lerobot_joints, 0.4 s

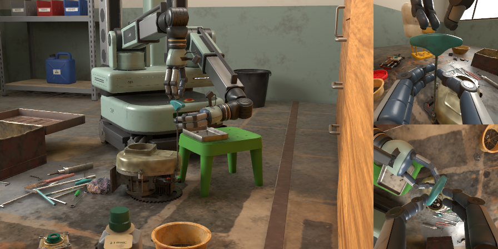R joints 6 98 200 0 -98 47, 659 -237 369, -1 0 -100, 59 -80 0, 25, tips 0 -22 145, 12 21 146, -12 21 146. L joints -14 71 266 87 -79 -18, 660 -228 277, -8 -99 -11, -100 8 0, 0, tips 0 9 146, 12 -8 147, -12 -8 147. Torso joints 18. Camera 1989 -900 585, -87 45 -21, 46 89 0
{"right_j1.pos": 6.2, "right_j2.pos": 98.0, "right_j3.pos": 200.0, "right_j4.pos": -0.1, "right_j5.pos": -98.3, "right_j6.pos": 47.3, "right_grip.pos": 20, "right_thumb_x.pos": 0.0, "right_thumb_y.pos": -21.6, "right_thumb_z.pos": 145.3, "right_index_x.pos": 11.5, "right_index_y.pos": 20.7, "right_index_z.pos": 146.3, "right_middle_x.pos": -11.5, "right_middle_y.pos": 20.5, "right_middle_z.pos": 146.3, "left_j1.pos": -13.9, "left_j2.pos": 71.0, "left_j3.pos": 266.5, "left_j4.pos": 87.0, "left_j5.pos": -79.4, "left_j6.pos": -18.2, "left_grip.pos": 0, "left_thumb_x.pos": 0.0, "left_thumb_y.pos": 9.0, "left_thumb_z.pos": 145.6, "left_index_x.pos": 11.5, "left_index_y.pos": -8.4, "left_index_z.pos": 147.0, "left_middle_x.pos": -11.5, "left_middle_y.pos": -8.3, "left_middle_z.pos": 147.0, "t1.pos": 17.6}

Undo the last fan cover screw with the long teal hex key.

{"right_j1.pos": 6.2, "right_j2.pos": 96.2, "right_j3.pos": 196.2, "right_j4.pos": -0.2, "right_j5.pos": -96.1, "right_j6.pos": 78.9, "right_grip.pos": 20, "right_thumb_x.pos": 0.0, "right_thumb_y.pos": -21.6, "right_thumb_z.pos": 145.1, "right_index_x.pos": 11.5, "right_index_y.pos": 20.6, "right_index_z.pos": 146.3, "right_middle_x.pos": -11.5, "right_middle_y.pos": 20.4, "right_middle_z.pos": 146.4, "left_j1.pos": -13.9, "left_j2.pos": 71.0, "left_j3.pos": 266.5, "left_j4.pos": 87.0, "left_j5.pos": -79.4, "left_j6.pos": -18.2, "left_grip.pos": 0, "left_thumb_x.pos": 0.0, "left_thumb_y.pos": 3.3, "left_thumb_z.pos": 142.9, "left_index_x.pos": 11.5, "left_index_y.pos": -3.5, "left_index_z.pos": 145.0, "left_middle_x.pos": -11.5, "left_middle_y.pos": -3.6, "left_middle_z.pos": 145.5, "t1.pos": 17.6}
